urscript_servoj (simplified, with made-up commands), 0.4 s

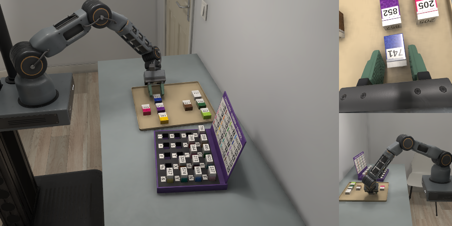R joints -22 59 81 -47 69 -40, 554 63 34, 2 -73 -68, -100 -3 0, 43. Torso joints 525. Base. Camera 383 -1138 804, 15 79 -59, 98 -18 2
servoj([-0.3861, 1.0350, 1.4152, -0.8206, 1.2000, -0.6967])
rq_move(137)
set_torso([0.525])
set_base([0.000, 0.000, 0.0000])

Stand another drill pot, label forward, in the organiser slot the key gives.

servoj([-0.3862, 1.0419, 1.4153, -0.8238, 1.1910, -0.6927])
rq_move(175)
set_base([0.000, 0.000, 0.0002])
